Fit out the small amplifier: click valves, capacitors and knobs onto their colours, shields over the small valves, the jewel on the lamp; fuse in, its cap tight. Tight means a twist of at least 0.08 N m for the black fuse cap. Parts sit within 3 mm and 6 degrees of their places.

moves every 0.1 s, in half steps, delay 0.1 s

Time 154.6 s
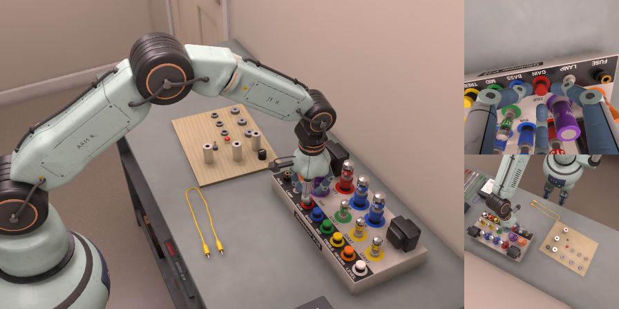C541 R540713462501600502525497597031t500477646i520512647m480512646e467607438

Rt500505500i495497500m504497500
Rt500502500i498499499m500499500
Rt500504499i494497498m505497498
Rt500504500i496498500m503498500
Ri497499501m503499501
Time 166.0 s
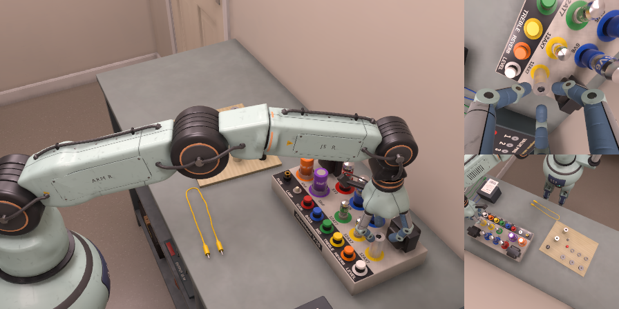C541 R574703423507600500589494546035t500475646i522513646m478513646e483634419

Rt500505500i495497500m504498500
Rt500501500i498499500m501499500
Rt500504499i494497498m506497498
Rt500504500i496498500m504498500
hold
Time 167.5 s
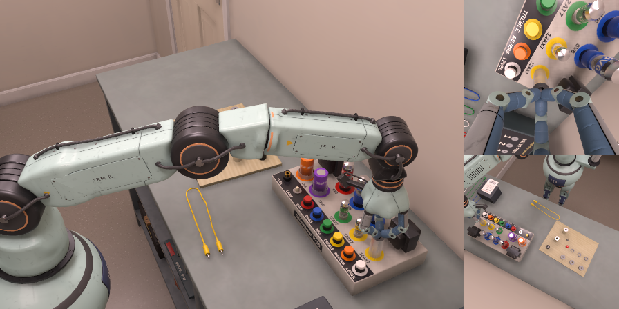C541 R574704423507600500589494546004t500489644i507504644m491505644e483634419

R500522500i505503502
R500528500
R503534500t500496502
R506540500t500495503i503501501
Rt500494504i504501502
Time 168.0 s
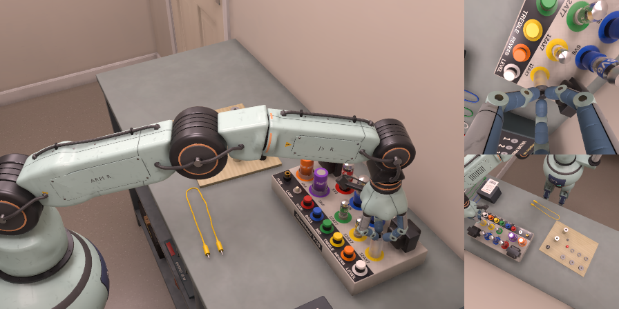C541 R574705423508600500588493546011t500489644i511508645m487507647e484635419

Rt500493505
Rt500496502i500498500m504498498
Rt500501500i495495497m509495495
R506534500t500503499i492494496m511494494
R504516501t500500501i496496498m506497496
R503496506t500491503i507503502m497501499
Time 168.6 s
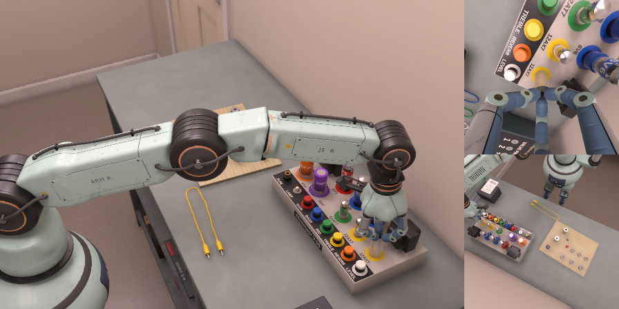C541 R574706423507600500589494546006t500491642i508505643m489507645e484635419

R493484518500494500500t500481504i518509504m487506501
R476476533501490499500t500480504i517509504m485508502
R455478554500488500500t500488502m489506502
R438484571500486500500t500496501
R431490581500484500500
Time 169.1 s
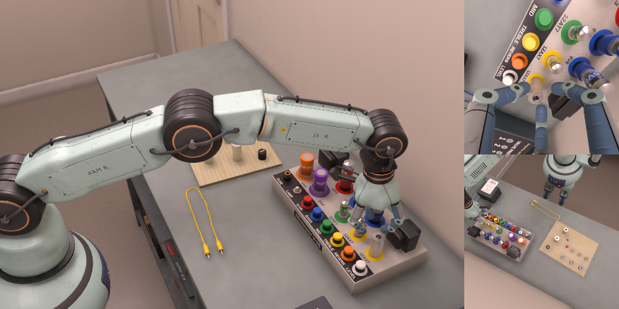C541 R569702430507600501586494551038t500472647i523513646m477513646e480624422

R430492582499482501500
R430496582500480503500
R431498584500480503500
R431498584499480501500
R431498581500480500500
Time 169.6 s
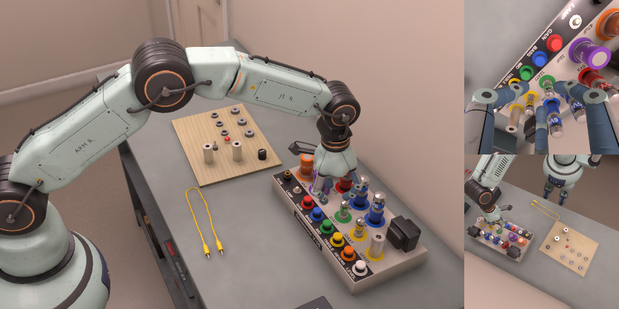C541 R551700452507600501575494565041t500471647i524514647m476514646e468605433

R431500581501478501500
R431500581500478503500
R431500584499478501500
R430500585499478501500
R431502584501480501500
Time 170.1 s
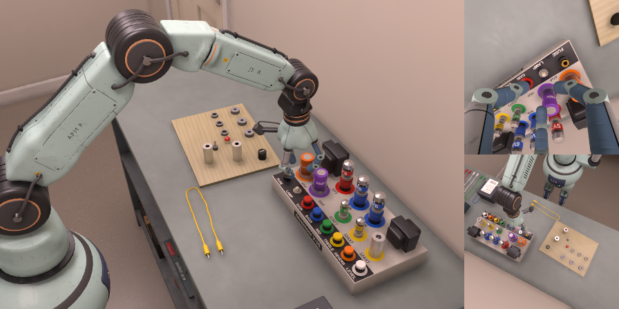C541 R532700475506600502561495579041t500471647i524514647m475514646e457597442

R431504581501480501500
R431506581499480501500
R431508584499482501500
R431512584501484501500
R431516581501484501500
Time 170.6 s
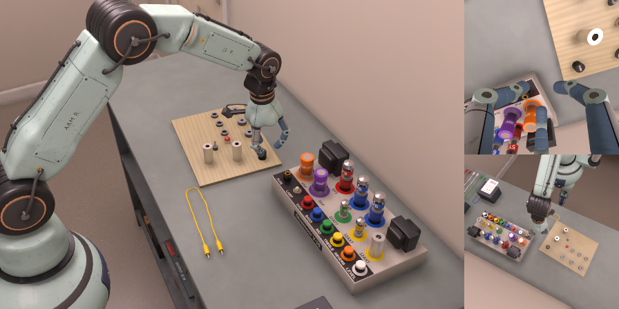C541 R513701497505600502545496589041t500471647i524514647m475514646e449594452

R433526580500486500500
R440538573500488500500
R456546553
R475546531
R490530513
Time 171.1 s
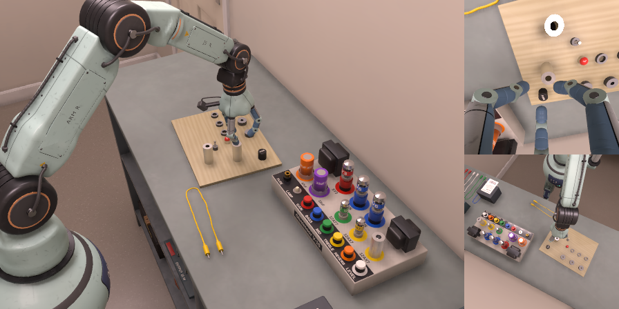C541 R496710517505600502535496594041t500471647i524514647m475514646e444599464

hold
hold
hold
R500518500
R499536501
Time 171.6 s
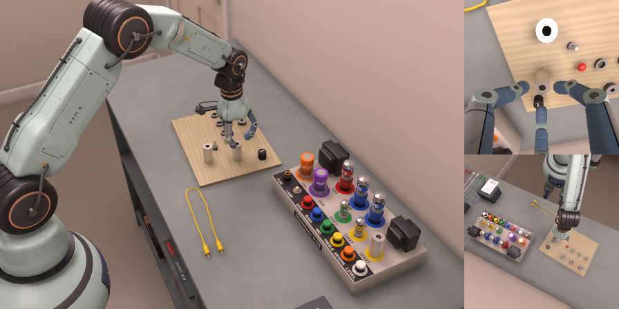C541 R496713518505600503535496594041t500471647i524514647m475514646e444599464

R500540500
R501532501
R500518500
hold
hold
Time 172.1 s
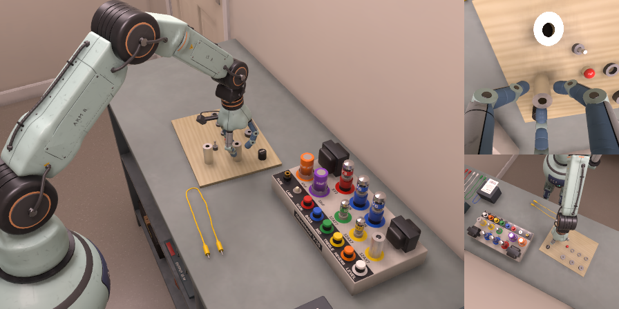C541 R496721518505600503535496594041t500471647i524514647m475514646e447603466

R500500500t500507500i495497500m505497500
Rt500513500i490494500m510494500
Ri490494500m510494500
Rt500504498i495497498m505497498
Rt500506496i491495495m508496496
Rt500507496i490494494m508496495
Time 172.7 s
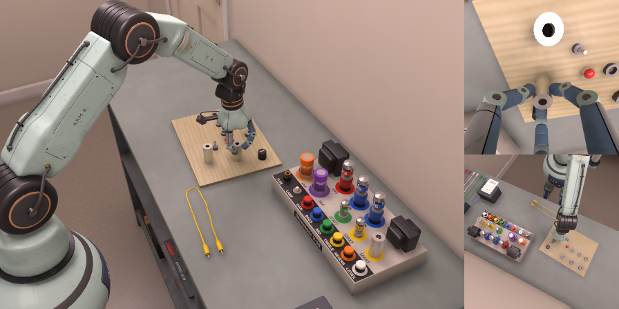C541 R495721518505600503535496594024t500481648i518511648m483509647e447603466

R500498500i491494496
R501480499m507497497
R504458496i492494496m506497497
R513434484500504500500
R524420470500510500500
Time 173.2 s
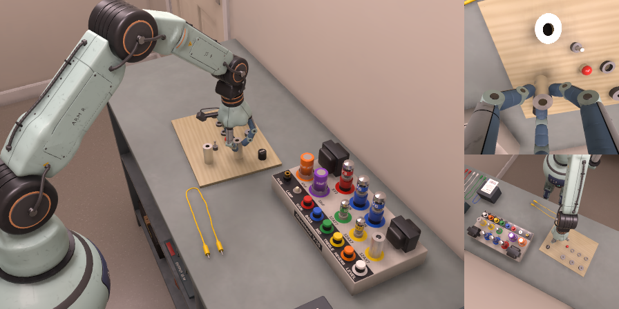C541 R496717518505600503535496594023t500481646i518510646m484509645e446601465

R539422454499514501500
R551434443499516501500
R559450435500518500500
R565460429500520500500
R566472425500522500500
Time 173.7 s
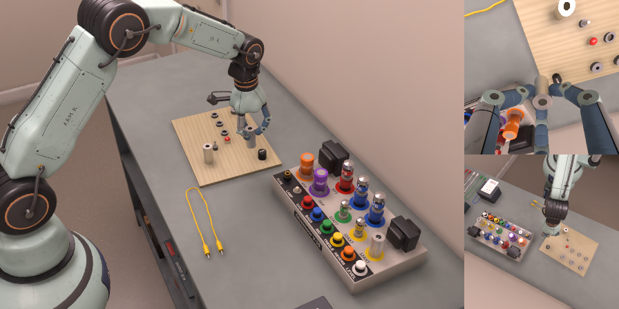C541 R507698505505600502547496588023t500481646i518510646m484509645e445593455

R567478423500522500500
R567484423500522500500
R569490425499522499500
R567496423497524500500
R567498423500524500500
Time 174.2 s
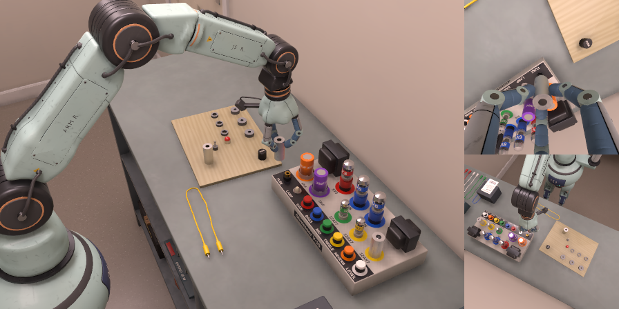C541 R525692485505600501564496577023t500481646i518510646m484509645e452594445

R569500422500522500500
R567500423499522499500
R570500423499522499500
R569500425499520499500i491493495m505496498
R567500423500518500500
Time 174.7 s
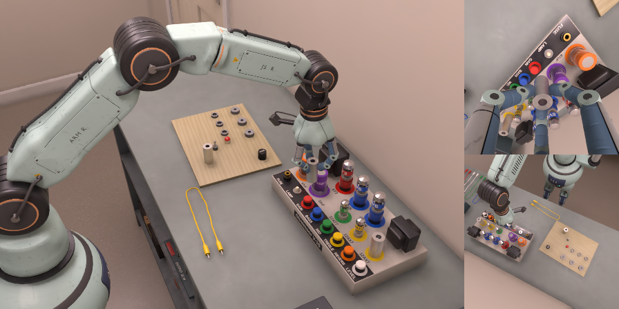C541 R546692462505600500580496560023t500481646i518510646m484509645e465603436

R569500422500516500500
R567502423499514499500
R566504427499512499500
R553508440t500507497i491493495m507496497
R539514454t500509496i489492494m509495496
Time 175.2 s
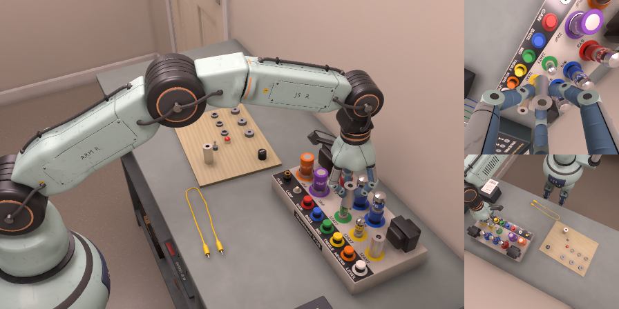C541 R562692443504600499587497549023t500481646i517510646m483509646e475615429

R520510477t500508497i491493495m507496497
Rt500506497i492494496m505497498
R500498500
hold
R500502500
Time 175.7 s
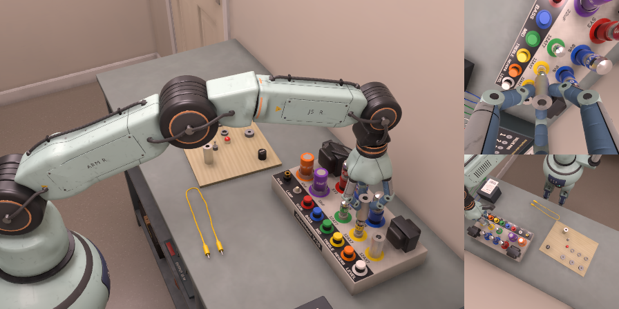C541 R567694437505600499587496549023t500481646i517509646m484509646e478622426

R500508503
R500514503499500501500
R501518501
R501522501
R500530500
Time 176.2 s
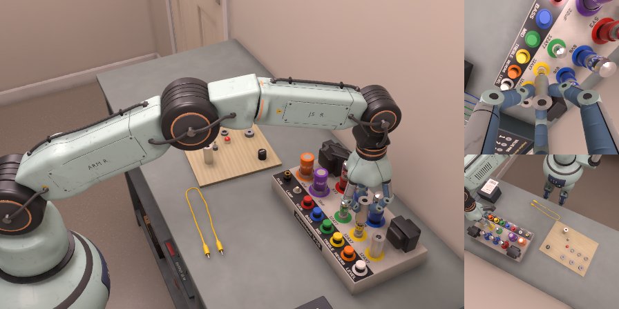C541 R567697437504600498587497549023t500481646i517509646m484509646e479624426

R500540500
R500542500
R500544500
R500538500
R500528500t500505498i494495497m504497498
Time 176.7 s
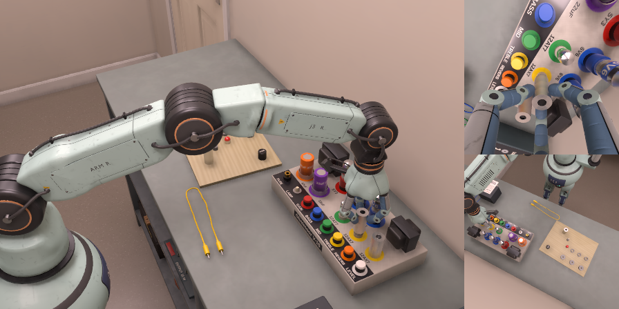C541 R567707437504600498587497549023t500481646i517509646m484509646e480627427

R500514500t500502499i498498499m501499499
R500506500t500499500i501501500m499501500
Rt500497500i503502500m497502500
Rt500496500i503502500m496502500
hold
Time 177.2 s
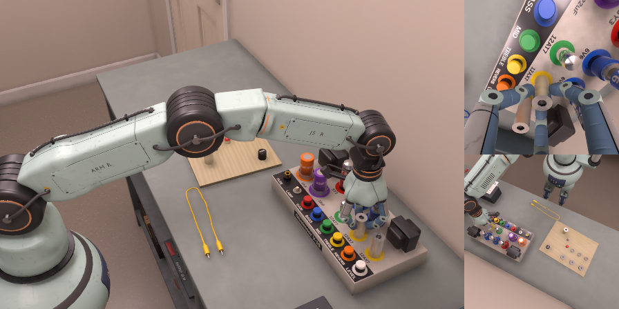C541 R567711437504600498587497549027t500478646i520511646m482510646e481628427

Rt500497500m497502500
Ri501501500
R500494500501500501500m498502501
R500472500501500504500i501501501
R501452499503500508500
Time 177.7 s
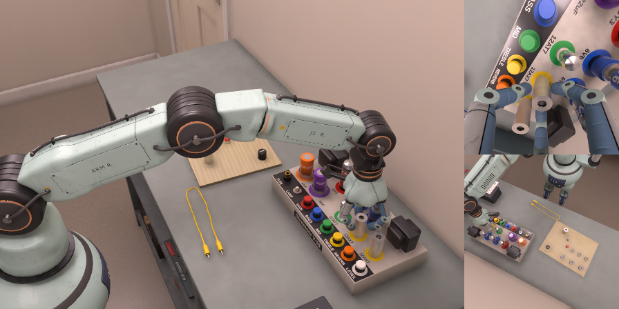C541 R567710437504600499587497549034t500475646i522512646m478512646e481628427

R500462500
hold
Rt500499501
R500500500t500505501i495497500m505497500
Rt500510500m509495500
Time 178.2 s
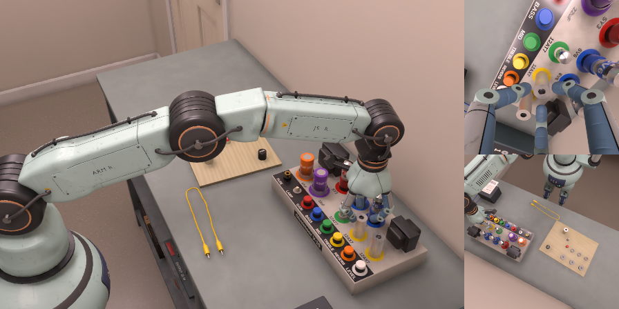C541 R567704437500600500587500549035t500475646i522513647m478513647e482630426

Rt500506500i495497500m504498500
Rt500506500i495497500m505497500
Rt500502500i496498499m503499499
Rt500506497i492496496m508496496
R500502500t500503499i496498499m503499499
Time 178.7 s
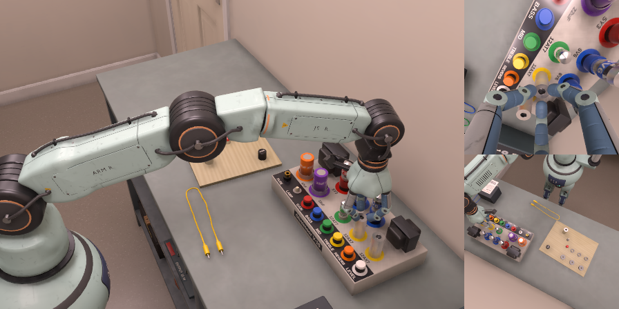C541 R567704437500600500587500549018t500484647i515508647m485508646e482631426

R500510500t500506498i493496497m506496497
R500518500t500499501i500500501m499500501
R500522500t500497502i503502502m498501502
R501526499
R503532500t500496502i505503503m496503503
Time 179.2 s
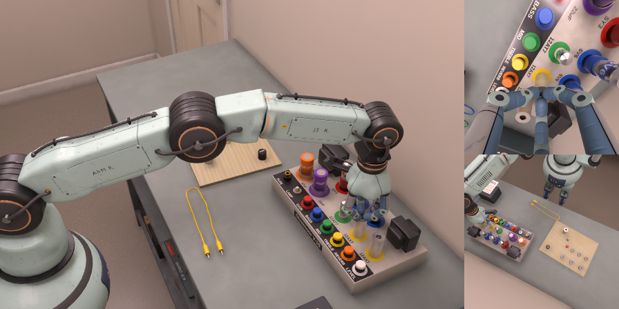C541 R567705437501600500587499549007t500488645i510505644m490506644e482631426

R503536500t500495502i506504504m495503504
R501536499t500494502i507504504m494504504
Rt500494503i507505505
Rt500494503i508506505m493505505
R501536499t500493503i509507505m492505505
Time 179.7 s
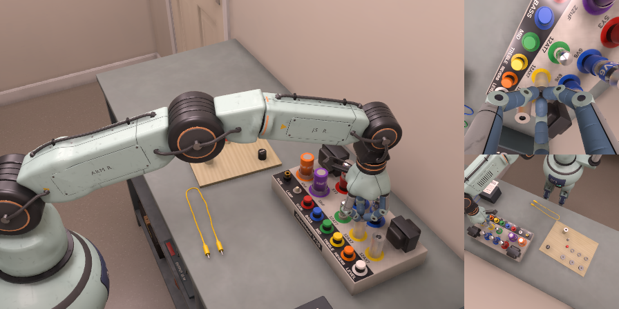C541 R567705437501600500587499549007t500487645i510505644m490505644e482631426

R501534499t500486503i515510505m485509505
R501518499t500484503i517511505m483510505
R500498500500498503500t500483504i519513506m481511506
R492482509501494501500t500491500i527516506m473515506
R478472523500490500500t500498499i515508502m485508502
R452470543499486499500t500501498i500499498m499500498
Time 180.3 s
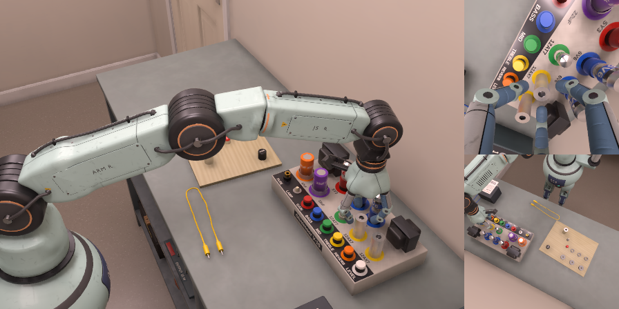C541 R566703438500600501586500551051t500469648i530518649m470517649e481629426

R430482560500484500500i493495497m507496497
R420492567500482500500i493495498m507496498
R417498570499482501500
R417500570500480503500i498499500
R418500571501478501500
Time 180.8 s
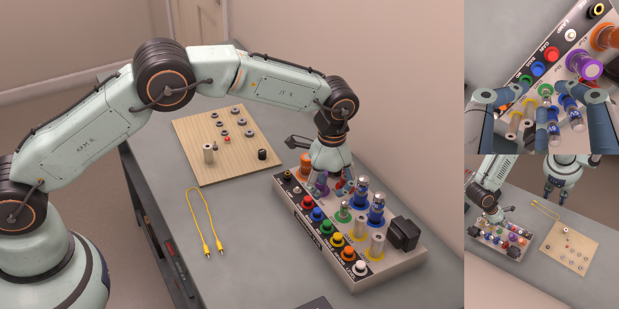C541 R544700457500600500575500566042t500471646i526514647m475515647e466605435

R418500571500476500500
R418500568499476501500
R417500570500476503500
R417502570501476501500
R417502570501476501500
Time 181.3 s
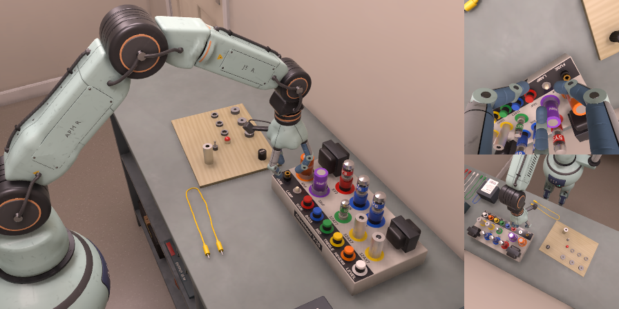C541 R524700474500600500560500580042t500471646i525514647m475515647e456595441

R417500570500476500500
R420500570500478500500
R420502570500478503500
R420506570500480503500
R418508568501480501500
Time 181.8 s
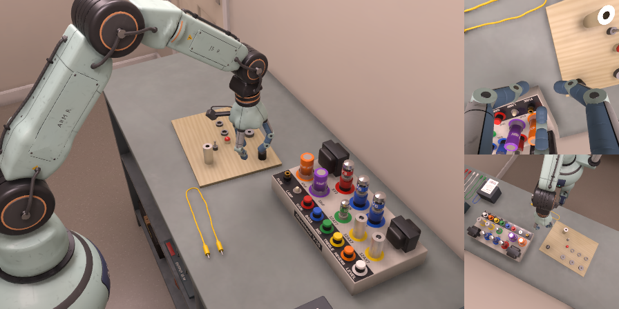C541 R502700493500600500542500591042t500471646i525514647m475515647e445589449

R418512568501482501500
R418518568500484500500
R420528567500484500500
R430536563501488501500
R448546544501494501500
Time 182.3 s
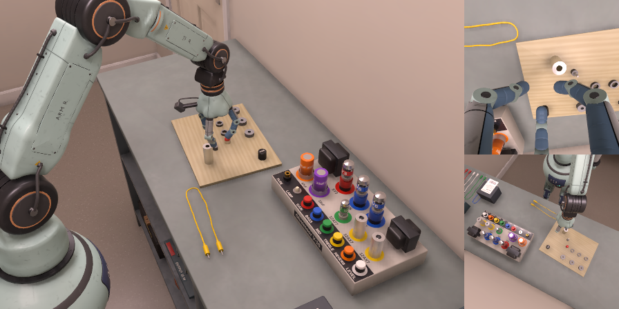C541 R480705511501600500527500596042t500471646i525514647m475515647e436589457

R469548526
R487530510
R497510503
hold
hold
R500518500
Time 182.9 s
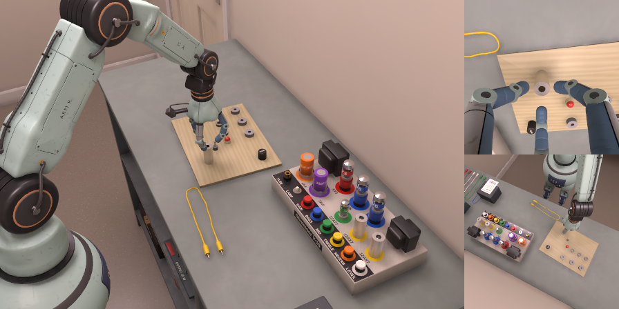C541 R475713516500600500526500597042t500471646i525514647m475515647e436592464

R500536500
R500538500
R500530500
R500516500
R500506500
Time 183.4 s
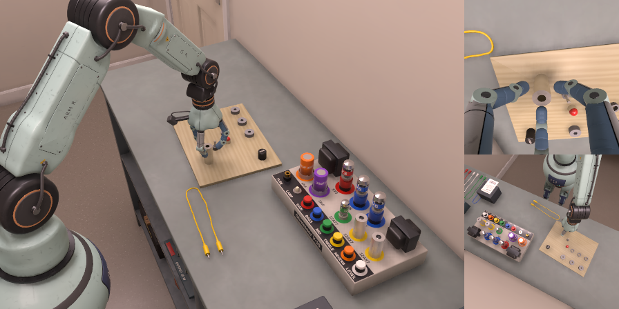C541 R475720516500600500526500597042t500471646i525514647m475515647e438596466

hold
Rt500511500i489494500m511494500
hold
Rt500511500m510494500
Rt500503499i495497498m505497498
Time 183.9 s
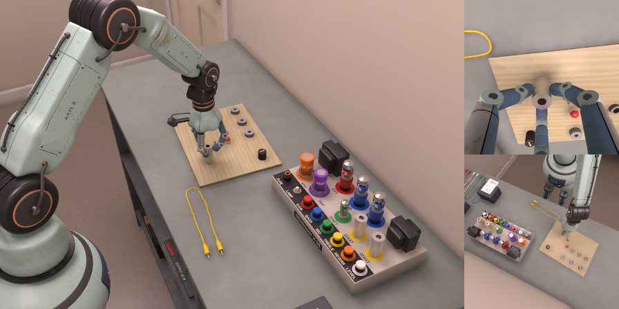C541 R475721516500600500526500597024t500480647i517510647m483510647e438596466

Rt500507497i490494495m509494495
Rt500510494i485491491m514492491
R501490499t500511495i486492492m513492492
R503470497m513493493
R510446490500502500500m512493494
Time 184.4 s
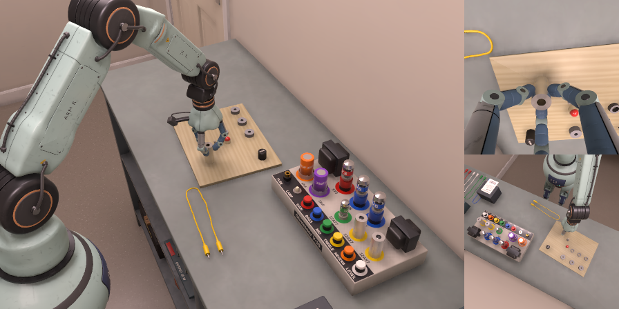C541 R475719516500600500526500597021t500481646i516509646m484509646e438596466

R523426483500508500500
R538420470499514501500
R555428459499518501500
R566442450500522500500
R573456446500524500500
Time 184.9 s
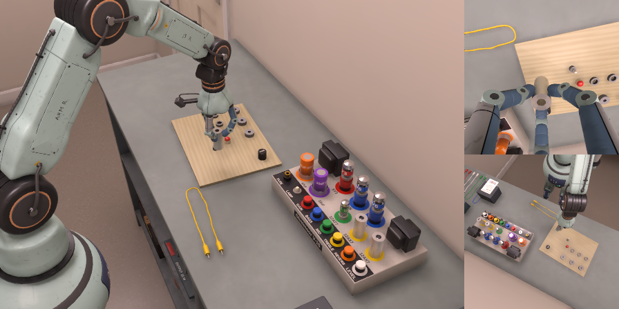C541 R485700509500600500536500593021t500481646i516509646m484509646e436588457

R577466442500526500500
R579476440500526500500
R580482439499528499500
R580488439499528499500
R580494439500528500500
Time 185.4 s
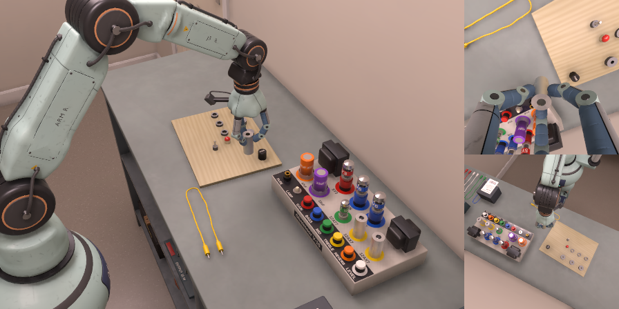C541 R508693491500600500560500580021t500481646i516509646m484509646e445588447

R583496439500530500500
R583498439499528499500
R582500437499528499500
R582502437499528499500
R582500437500526500500
